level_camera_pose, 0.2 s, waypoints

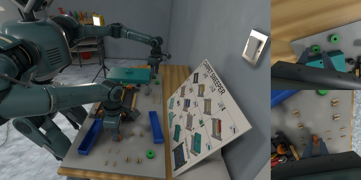R -79 493 425, 0 100 0, -13 0 -99, 23. L 126 495 946, 0 100 0, -60 0 -80, 42. Base. Camera 543, 0 55 83, 100 0 0
R480623356500600500487500401023 L531624487500600500440500420042 B500500500

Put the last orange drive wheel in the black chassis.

R480623356500600500487500401000
